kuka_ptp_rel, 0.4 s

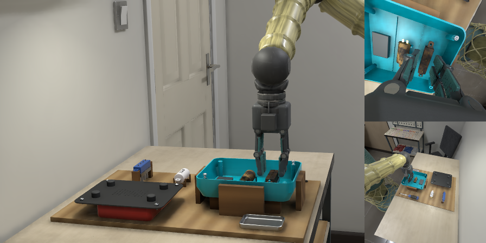R joints 128 24 64 123 -63 -66 -2, 538 39 951, 0 0 -100, -100 6 0, 35. Torso joints 527. Base. Camera 394 1362 1339, 25 -95 -20, -97 -25 -4

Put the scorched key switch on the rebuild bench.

PTP_REL {A1 -0.69, A2 -0.46, A3 -1.20, A4 0.33, A5 -1.29, A6 1.39, A7 0.50}
